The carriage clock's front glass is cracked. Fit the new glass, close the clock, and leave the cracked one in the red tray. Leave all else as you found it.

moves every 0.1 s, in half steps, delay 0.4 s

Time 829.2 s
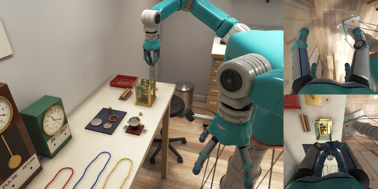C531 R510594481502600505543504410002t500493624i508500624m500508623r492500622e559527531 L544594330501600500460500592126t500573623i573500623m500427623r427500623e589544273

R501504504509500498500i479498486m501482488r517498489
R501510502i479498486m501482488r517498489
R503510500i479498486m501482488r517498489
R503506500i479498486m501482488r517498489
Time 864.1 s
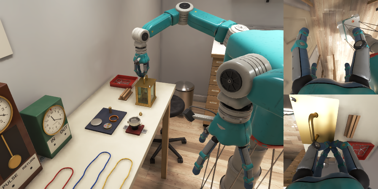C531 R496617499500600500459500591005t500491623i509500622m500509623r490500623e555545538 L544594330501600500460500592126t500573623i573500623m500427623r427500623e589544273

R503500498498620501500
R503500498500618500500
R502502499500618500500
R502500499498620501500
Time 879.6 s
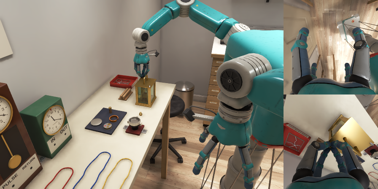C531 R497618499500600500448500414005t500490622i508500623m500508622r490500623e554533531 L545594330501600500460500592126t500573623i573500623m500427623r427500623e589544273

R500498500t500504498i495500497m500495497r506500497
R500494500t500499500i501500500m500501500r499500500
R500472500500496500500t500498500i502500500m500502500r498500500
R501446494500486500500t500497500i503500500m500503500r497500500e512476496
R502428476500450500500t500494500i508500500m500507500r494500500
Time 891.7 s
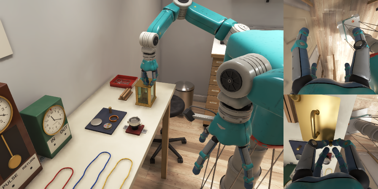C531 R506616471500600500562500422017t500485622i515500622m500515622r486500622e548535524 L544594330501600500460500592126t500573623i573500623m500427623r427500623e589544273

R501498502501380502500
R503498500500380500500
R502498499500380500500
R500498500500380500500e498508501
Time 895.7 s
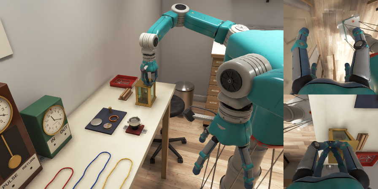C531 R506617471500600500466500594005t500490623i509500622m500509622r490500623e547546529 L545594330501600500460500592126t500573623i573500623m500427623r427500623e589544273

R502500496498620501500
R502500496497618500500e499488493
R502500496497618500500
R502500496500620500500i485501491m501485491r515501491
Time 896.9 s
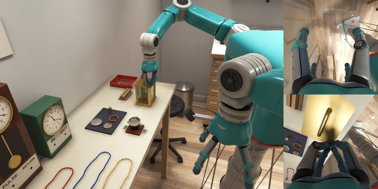C531 R507617472500600500572500431005t500490623i509500622m500509622r490500623e548538526 L545594331500600500460500592126t500573623i573500623m500427623r427500623e589544273

R500500497499570498500i485502491m502485491r515502491
R499498498500526500500i486502491m502485491r515502491
Ri486502491m502485491r515502491
Ri485502491m502485491r515502491
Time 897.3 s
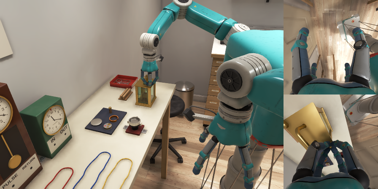C531 R507617471500600500492500400005t500490623i509500622m500509622r490500623e548535524 L544594330501600500460500592126t500573623i573500623m500427623r427500623e589544273

Rt500508495i489502494m502488494r512502494
R500496497498494501500t500503498i496501498m501496498r504501498
R500494497500484500500t500499500i501500500m500501500r499500500
R499490498500444500500t500498500i502500500m500503500r498500500
R500488500500402500500t500498500i503500500m500503500r497500500
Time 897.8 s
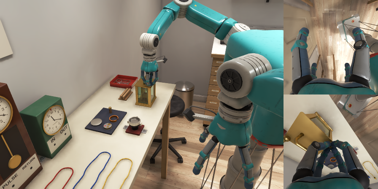C531 R507617471500600501471501404005t500490623i509500622m500509622r490500623e548533523 L545594331501600500460500592126t500573623i573500623m500427623r427500623e589544273

R501490502500384500500r498500500
R503496500500382500500e501512507
R502496499500382500500t500499500i502500500m500502500r499500500
R502496499501380502500
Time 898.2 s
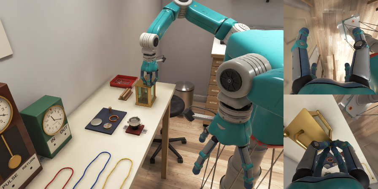C531 R506617471500600500490500400009t500488623i510500623m500510622r489500623e548534523 L544594330501600500460500592126t500573623i573500623m500427623r427500623e589544273

R501498502501380502500r499500500
R501498502500382500500
R501498502500382500500e499510506
R503498500501380502500
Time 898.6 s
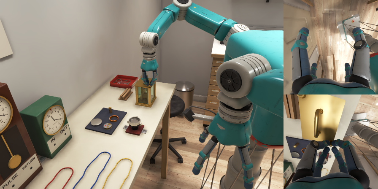C531 R506616471500600500562500421012t500487623i512500623m500512623r487500623e548537525 L544594331501600500460500592126t500573623i573500623m500427623r427500623e589544273

R502498499501380502500
R503498500500380500500
R501498502500380500500
R502496499500382500500e500506503
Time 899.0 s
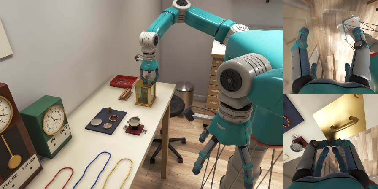C531 R506616471500600500600500499014t500486623i514500623m500513623r486500623e548540527 L544594331501600500460500592126t500573623i573500623m500427623r427500623e589544273

R502496499501382502500
R502496499501380502500
R501498502502380499500
R501500502502380499500
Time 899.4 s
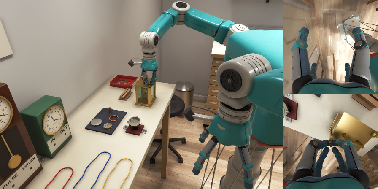C531 R506616471500600500554500584014t500486623i514500623m500513623r486500623e548544529 L544594331501600500460500592126t500573623i573500623m500427623r427500623e589544273

R502498499500380500500e500508503
R503498500500382500500
R503496500500382500500
R501498502500380500500
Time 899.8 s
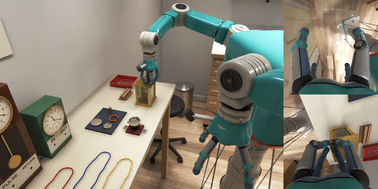C531 R506615471500600500479500598014t500486623i514500623m500513623r486500623e548546529 L544594330501600500460500592126t500573623i573500623m500427623r427500623e589544273

R500500500500380500500e498508501
R502502499500380500500
R503506500501380502500
R503508500501390502500
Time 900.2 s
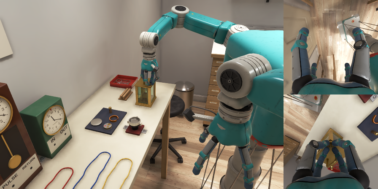C531 R506616471500600500406500535014t500486623i514500623m500513623r486500623e548548530 L544594330501600500460500592126t500573623i573500623m500427623r427500623e589544273

R500502500500432500500
R502500499500474500500
hold
R503496500500500500500i501500501m500501501
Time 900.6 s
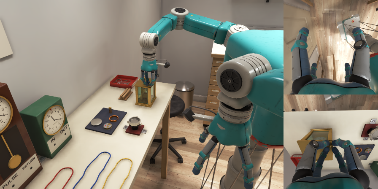C531 R506617471500600500414500449014t500486623i514500623m500513623r486500623e547551530 L544594330501600500460500592126t500573623i573500623m500427623r427500623e589544273

R501496502t500504500i497500501m500497501r504500500
R500498500500502500500t500505500i496500500m500496500r505500500
R502498499500504500500t500505500i495500500m500495500
R502498499500508500500t500499500i494500500m500494500r501500500
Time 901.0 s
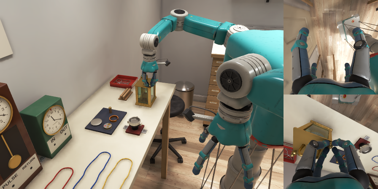C531 R506617471500600500434500425014t500486623i514500623m500513623r486500623e547552531 L544594330501600500460500592126t500573623i573500623m500427623r427500623e589544273

R502498499500516500500t500503498i496500498m500496498r505500498e500492497
R502500499500554500500t500507496i492500495m500492495r510500495
R501500502500596500500
R501500502500616500500t500508497i492500496m500492496r510500495
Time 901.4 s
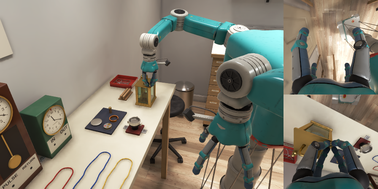C531 R506617471500600500433500426009t500489624i511500624m500511624r489500624e547552531 L545594331501600500460500592126t500573623i573500623m500427623r427500623e589544273

R503500500500620500500t500508496i492500495m500491495r510500494e500490497
R503500500500620500500t500509496i490500495m500490495r511500494
R503500500497618500500t500510495i489499494m500489494r513499493
R503500500497618500500t500511494i488499493m500487493r514499492
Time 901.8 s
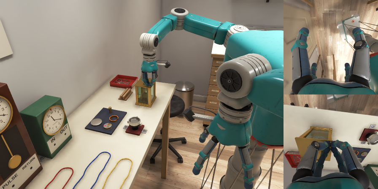C531 R506617471500600500410500457006t500490623i509500623m500509623r490500623e547551530 L544594330501600500460500592126t500573623i573500623m500427623r427500623e589544273

R502500499500620500500t500511493i487499492m499486492r515499491e500490497
R502500499500620500500t500512493i486499492m499485491r516499490
R502500499500618500500e501484494
R503500498498618501500
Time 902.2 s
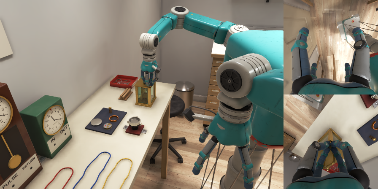C531 R506617471500600500410500544006t500490623i509500622m500509623r490500623e547549530 L544594330501600500460500592126t500573623i573500623m500427623r427500623e589544273

R503500498498620501500
R503500498497620500500
R502500496497618500500
R502500496500618500500e499486493
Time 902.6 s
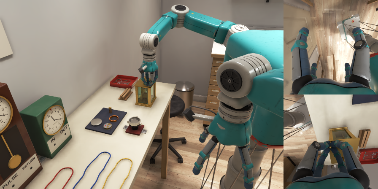C531 R506617471500600500477500597005t500491623i509500622m500509623r490500623e547546529 L544594331501600500460500592126t500573623i573500623m500427623r427500623e589544273

R502500496500618500500
R500500497498620501500
R500500497498620501500
R500500497498618501500e499488493
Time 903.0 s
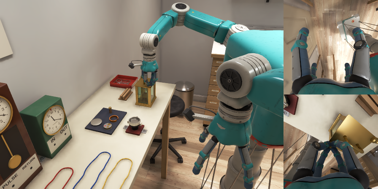C531 R506617472500600500562500579005t500491623i509500622m500509623r490500623e548545529 L544594331501600500460500592126t500573623i573500623m500427623r427500623e589544273

R500500497498618501500i486499492m499485491r516499490
R500500497498620501500i486499492m499485491r516499490
R500500497499620498500i486499492m499486491r516499490e499484488
R500500497499618498500i486499492m499486491r516499490
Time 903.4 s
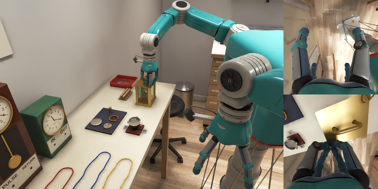C531 R507617472500600500600500501005t500491623i509500622m500509623r490500623e548542527 L545594331500600500460500592126t500573623i573500623m500427623r427500623e589544273

R500500497500618500500i486498492m499486491r516499490
R500498497498620501500i486498492m499486491r516498490
R500498497498612501500i486498492m499486492r516498490
R500498497500568500500i487498492m498486492r516498490e500488490
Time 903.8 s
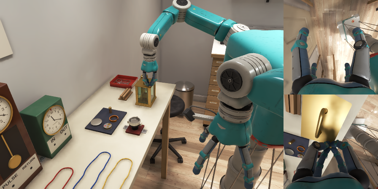C531 R507617472500600500564500423005t500491623i509500622m500509622r490500623e548539526 L545594331501600500460500592126t500573623i573500623m500427623r427500623e589544273

R500498497500524500500i487498492m498486492r516498490
Ri487498492m498486492r516498490
Ri487498492m498486492r516498490
Rt500509495i490499495m499489494r512499493
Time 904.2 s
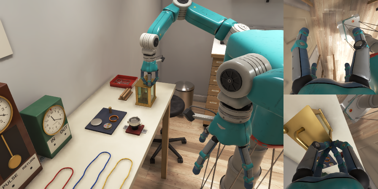C531 R507617471500600500482500402005t500491623i509500622m500509622r490500623e548536524 L545594331501600500460500592126t500573623i573500623m500427623r427500623e589544273

R500496497500496500500t500503498i496499498m500496498r504499498
R500494497500484500500t500499500i501500500m500501500r499500500
R500490497500444500500t500498500i502500500m500502500r498500500
R500486500500402500500t500498500i503500500m500503500r497500500
R501490502500384500500
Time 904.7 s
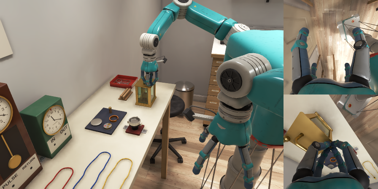C531 R507617471500600500471500404005t500491623i509500622m500509622r490500623e548535523 L545594331501600500460500592126t500573623i573500623m500427623r427500623e589544273

R501496502500382500500m500502500
R503498500501382502500t500499499m500502500e499510506
R502498499501380502500i501500500
R502496499500380500500t500499500i501500500m500502501
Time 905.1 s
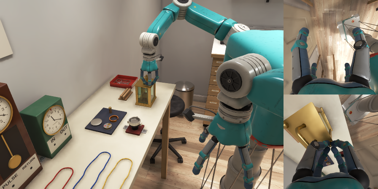C531 R506616471500600500511500401010t500488624i511500623m500510622r488500623e548536525 L544594330501600500460500592126t500573623i573500623m500427623r427500623e589544273

R501498502500380500500
R501498502500382500500
R503498500500382500500e500508503
R503498500501380502500i501500500
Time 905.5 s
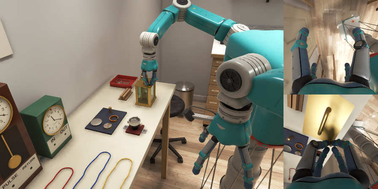C531 R506616471500600500584500446013t500487623i513500623m500513622r487500623e548539526 L544594330501600500460500592126t500573623i573500623m500427623r427500623e589544273

R502496499501380502500r499500500
R500498500500380500500
R501498502500380500500
R501498502500380500500e498506501
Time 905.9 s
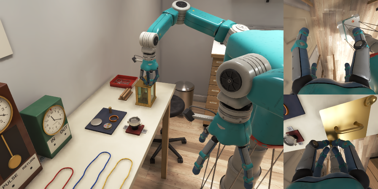C531 R506616471500600500595500532015t500486623i513500623m500514623r487500623e548542528 L544594331501600500460500592126t500573623i573500623m500427623r427500623e589544273

R503498500500382500500
R502496499501382502500
R503498500501380502500
R502498499500380500500
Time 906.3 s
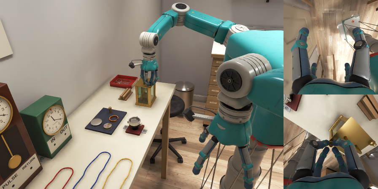C531 R506616471500600500534500594015t500486623i514500623m500514623r486500623e548545529 L544594331501600500460500592126t500573623i573500623m500427623r427500623e589544273

R500498500502380499500
R501498502502380499500e500508503
R503498500500382500500
R503498500500382500500
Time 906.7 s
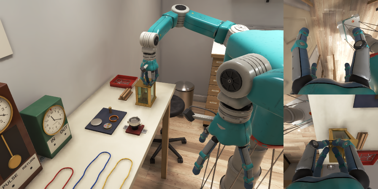C531 R506616471500600500448500586015t500486623i514500623m500514623r486500623e548547530 L544594330501600500460500592126t500573623i573500623m500427623r427500623e589544273

R503502500500380500500e498510501
R500506500500380500500
R500506500500388500500
R502504499500430500500
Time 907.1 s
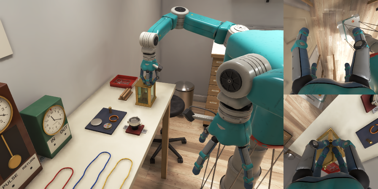C531 R506616471500600500403500524015t500486623i514500623m500514623r486500623e547549530 L544594330501600500460500592126t500573623i573500623m500427623r427500623e589544273

hold
R503498500501496502500
hold
hold
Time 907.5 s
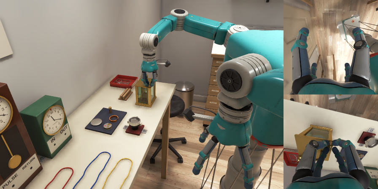C531 R506617471500600500426500433015t500486623i514500623m500514623r486500623e547552531 L544594330501600500460500592126t500573623i573500623m500427623r427500623e589544273

R500496500500502500500t500504500i497500500m500496500r504500500
R500496500500506500500t500505500i496500500m500495500r505500500
R502496499500508500500t500505500m500495500r505500500
R502498499500516500500t500500499i496500501
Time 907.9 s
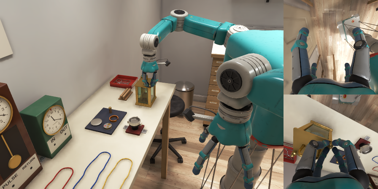C531 R507618471500600500434500425015t500486623i514500623m500514623r486500623e547553531 L544594330501600500460500592126t500573623i573500623m500427623r427500623e589544273

R502498499500554500500t500499499i495500500m500500499r500500499e500490497
R502500499500596500500t500503498i499500499m500497498r503500498
R503500500498616501500t500508497i493500495m500490495r509500495
R501500502498618501500t500509496i491500494m500489494r512500494
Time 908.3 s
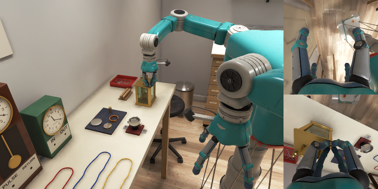C531 R506617471500600500432500427009t500489624i511500623m500511624r488500624e547552531 L544594330501600500460500592126t500573623i573500623m500427623r427500623e589544273

R501500502499618498500t500509496m500488494r513500494e500490497
R503500500499618498500t500509496i490500495m500488494r513500494
R503500500500620500500t500510495i489500494m500487493r514500493
R503500500498620501500t500511494i488500493m500485492r515500492
